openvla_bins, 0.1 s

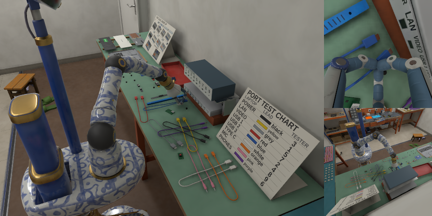R 126 -41 1611, 53 56 63, 69 14 -71, 0, tips 0 -9 133, 5 3 131, -8 6 133. Base. Camera 1722, -3 -82 -57

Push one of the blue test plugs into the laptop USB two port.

127 122 124 128 128 128 0 128 129 128 128 128 128 129 128 128 128 128 128
